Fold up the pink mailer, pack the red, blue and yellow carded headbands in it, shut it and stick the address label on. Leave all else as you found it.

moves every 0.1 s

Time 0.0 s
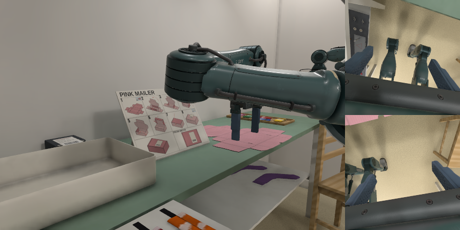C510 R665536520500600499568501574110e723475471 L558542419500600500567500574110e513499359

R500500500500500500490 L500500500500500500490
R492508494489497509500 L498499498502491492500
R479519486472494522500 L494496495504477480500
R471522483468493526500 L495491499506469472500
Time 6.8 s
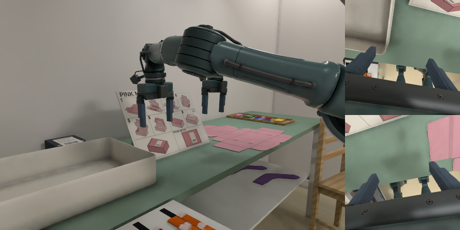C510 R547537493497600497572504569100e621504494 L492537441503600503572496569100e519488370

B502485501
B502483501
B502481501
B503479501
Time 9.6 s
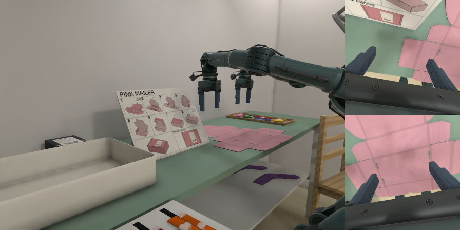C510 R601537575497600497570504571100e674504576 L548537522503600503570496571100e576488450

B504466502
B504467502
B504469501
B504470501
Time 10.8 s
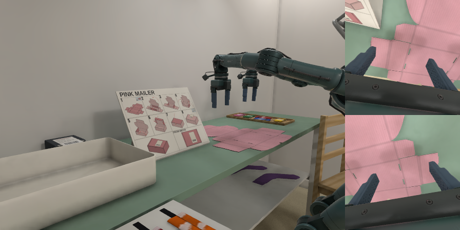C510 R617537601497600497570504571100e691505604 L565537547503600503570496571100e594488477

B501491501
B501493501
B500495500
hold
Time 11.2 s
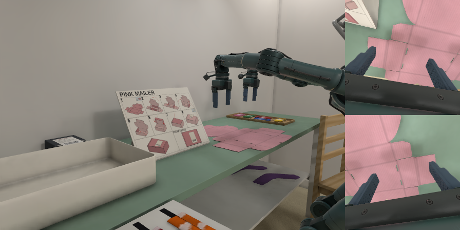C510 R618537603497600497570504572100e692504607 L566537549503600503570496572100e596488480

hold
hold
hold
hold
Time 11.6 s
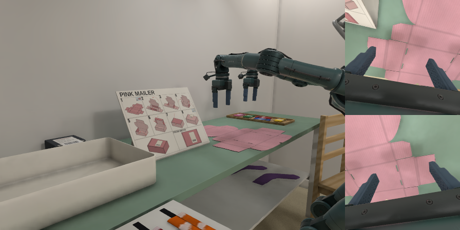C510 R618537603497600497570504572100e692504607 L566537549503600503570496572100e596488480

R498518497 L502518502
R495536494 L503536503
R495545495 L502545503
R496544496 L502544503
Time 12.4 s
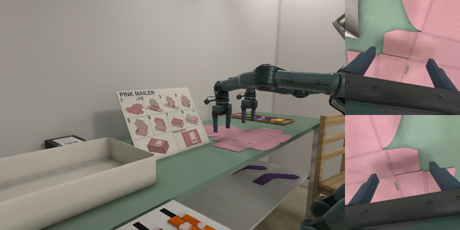C510 R616571600497600497570504572100e693521606 L567570551503600502570496572100e593501481

R501533500 L500532500e500514502
R500522500 L500522500
R500514500 L500514500
R500510500 L501510501
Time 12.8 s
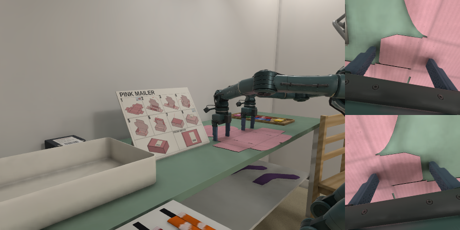C510 R617580601497600497570504572100e694526606 L567580551503600502570496572100e593507482

R500508500 L501508500
R500508500 L500508500
hold
hold
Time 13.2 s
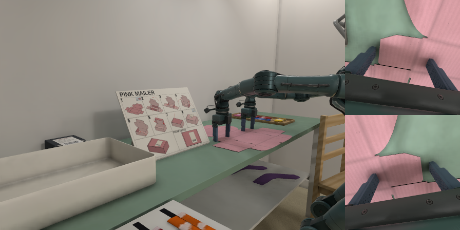C510 R617580601497600498570503572100e693527605 L567580551502600503570497572100e593507482

R497505497 L503505503
R494502495 L506502505
R491501492 L508502508
R491501491499500501500e493497495 L508502508
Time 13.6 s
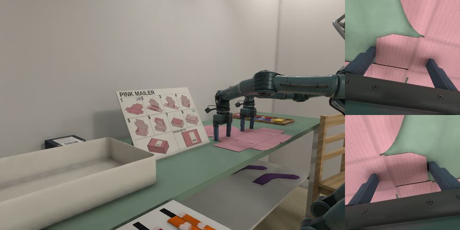C510 R615580599498600498570503572101e692527604 L569580553502600502570497572101e594507483

R494501493 L506502505
hold
hold
R496500496 L504500504
R497498497 L504498504
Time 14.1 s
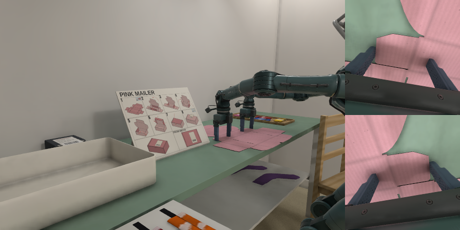C510 R615580599498600498570503571101e691526603 L569580553502600502570497572101e594507483

R497494496498500502500 L504494504501501498500
R497490496498500503500 L504490504502501497500
R496486495496500505500 L505486504505500496500
R495483494493500507500 L505484505507500493500
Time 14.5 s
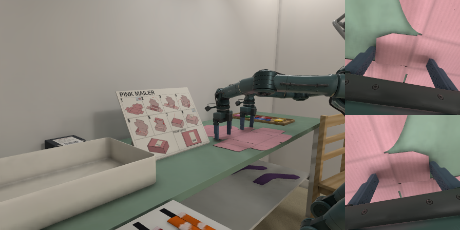C510 R615577599496600496570506571101e693525605 L569577553504600504570494572101e593506482

R494481493491500509500 L506482506509501491500
R493481492489499511500 L507482507510501490500
R492481491489499511500 L508481508510500489500
R491482491490499510485 L509482509510500489485
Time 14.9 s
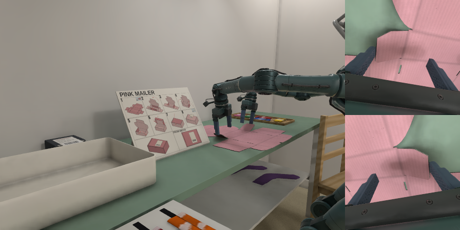C510 R614570598485598485569521569101e697525609 L570570554514598515568480570101e592506478

R491486490490500510500 L509487509510501490500
R491492490490500510471 L510493509510501490474
R489501488491499508500 L512502511508501491500e499507498
R487509486493499506475 L514509513506501493477e500505501
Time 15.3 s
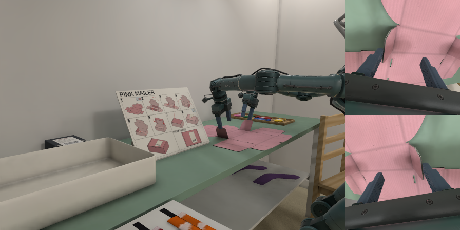C510 R612562596474593475566536566077e700526610 L572562556525593527565464567074e592506475

R485516484 L516516515e500509506
R484523484497499501479 L517523516501501496479e501513509
R485530485 L515529514e502513508
R488533488498500499488 L511532510500500497489
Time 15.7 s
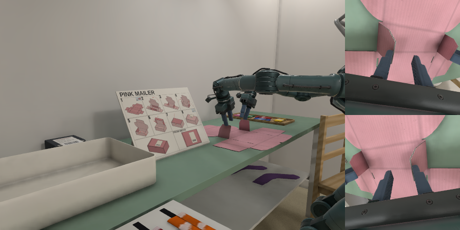C510 R606563589470591471563541566042e696527607 L579563562528591529564459565041e592507478

R490532492 L508529510501500498500
R492514492 L509515508
R494514493 L507514506
R495515495 L505514505
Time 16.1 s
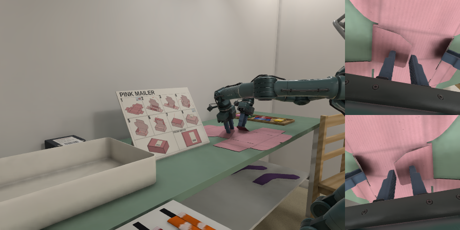C510 R602573586471591470564542565028e694531604 L582573565530591530564458565028e593512480

R497510497 L503509503
L501503501
hold
R500499500 L499499500
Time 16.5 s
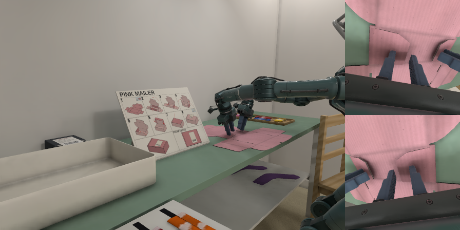C510 R601576585471591470564542565028e693532603 L582576566530591530563458565028e593513481

R502490502503500498500e498489503 L497490498497500503500
R505480505506500495500 L495480495494500506500
R509472509508500492500 L491473491492500508500
R513471512508500491512 L487472487491500509512
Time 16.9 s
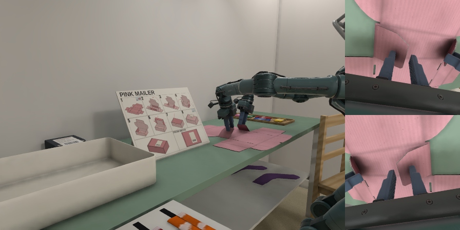C510 R604569587477595477566533568028e691526604 L580568564523595523566468568028e593507481

R515472515509500490500 L484472485490500510500e503473502
R519476515509500490540 L485476482491500510540
R532486508507500493540 L492486468493500507540
R547497500504500495540 L499497452495500504540
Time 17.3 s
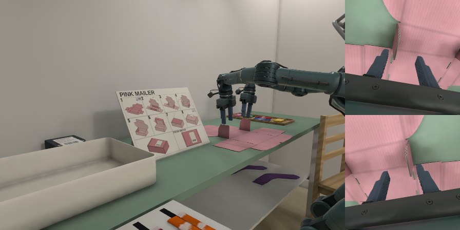C510 R613559593489599489569516571058e693519607 L575559555510599511569485571058e593498478

R555502496503500496540e541505527 L503501445497500503540
R555504496503500497534 L503503445497500502533
R553510499502500497500 L500509447497500502500
R550518503502500496500 L497517451497500502500
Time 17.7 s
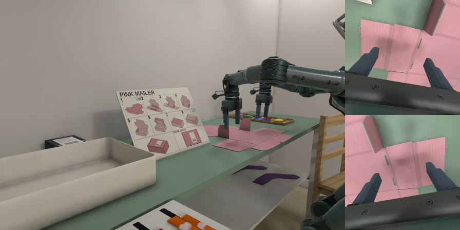C510 R636561592493600494570509571094e711521617 L576560531506600506570491571094e591497456

R541529510502500496500 L490529460497500502500e502507470
R530537514502500497500 L486536472497501502500
R516527510501500498500 L490526485
L496510495499500501500
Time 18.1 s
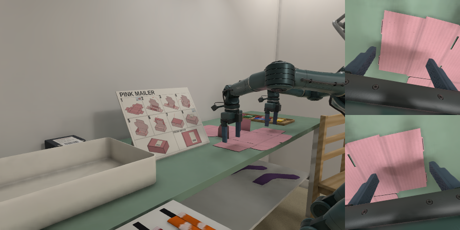C510 R649573597497600497570504571101e723527620 L572573519503600503570496571100e592501447

hold
R500500500
L500500500
hold
R500506500 L500506500
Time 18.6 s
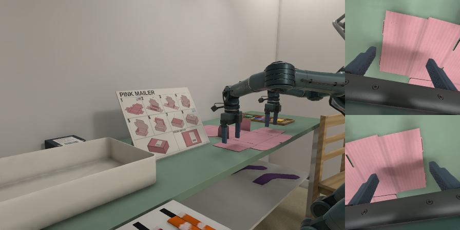C510 R649573597497600497570504571101e723527620 L571573518503600502570497571100e592501447

R500516500 L500516500
R500521500 L500520500
R499516500 L500516501
R498508499 L501508502
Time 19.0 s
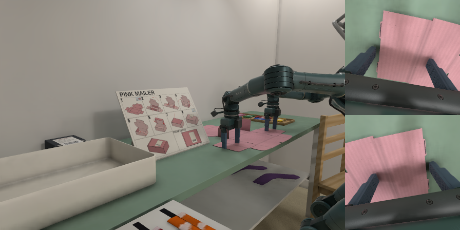C510 R649580597497600497570504571101e723530620 L571579518503600502570497571100e591503448

R497503497 L503504503
R496502495 L504501504
R495502494 L505501505
R496502495 L505501504
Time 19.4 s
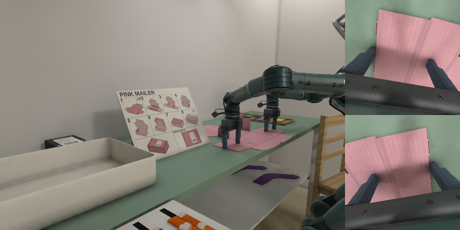C510 R648580596498600498570503571102e722530619 L572580519502600502570497571100e591504449

hold
hold
R497500496 L504500504
R497497496 L505497504
R496494495498500502500 L505494505502500498500
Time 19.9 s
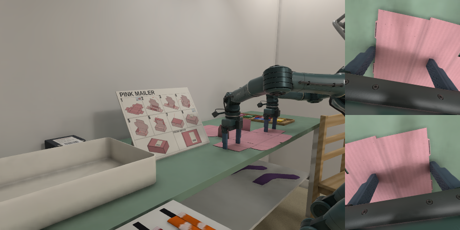C510 R648580596498600498570502571102e721530619 L573580520502600501570498572101e591503449

R496490495497500503500 L504490505503501497500
R495486494495499505500 L505486505505501495500
R494483494493499507500 L506484506507500493500
R493481493491500510500e512495504 L507482507509500491500
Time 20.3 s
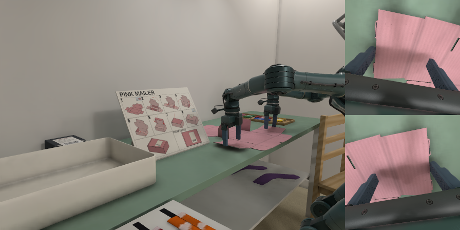C510 R648575596494600494570509571102e723529620 L573575520506600506569491571102e592503447

R493480492489500511500 L508481508511501489500
R492479490488499512500 L509480509512501488500
R490481489488499512500 L510481510511501488500
R489484488490500510500 L512484512510501490500
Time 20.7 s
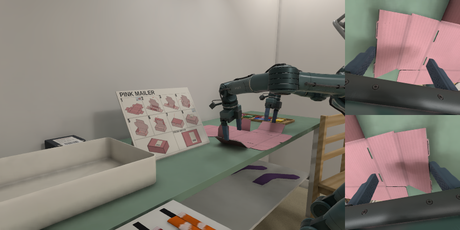C510 R646566594481596481568528568102e729528621 L575566522519596520567472569101e592503442

R487487487492500508500 L513488513508501492500e501498497
R485491484493499507500 L515492515506501493500
R483494482494499506500 L517495517505501494500
R482500482495500504500 L518501517504501495500
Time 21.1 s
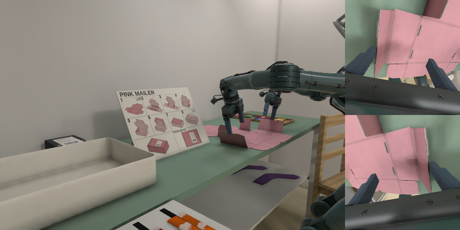C510 R642559589473593474565537566101e727527621 L579559527525593526565463567100e592501443

R482505482 L517506517
R487509487 L513509512502501497500
R495513495499499500500 L505512505500500499500
R506517506503500495500 L494517494496500503500
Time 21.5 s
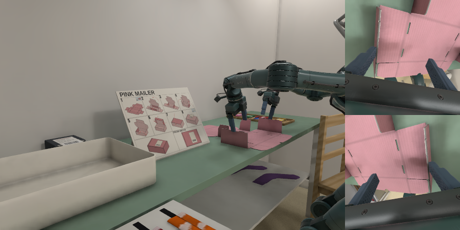C510 R637558585473593474565537566100e722527620 L584558531525593527565463566099e592501445

R514522514507500491500 L485521485492501507500
R517525517509500490500 L482525482490501508500
R517524516509500490500 L483523483490501509500
R515515514508500491500 L486515487491500509500e500495504
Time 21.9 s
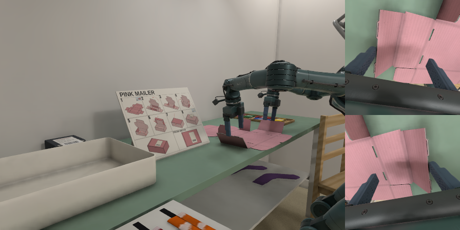C510 R644565592488599489569516570101e722526620 L576565523511599511569484570100e592500446

R512503511508500492500 L489503489492500508500
R505487505506500495500 L495487494495500506500
R500479500503500497500 L500479499497500503500
R498484498 L501484502
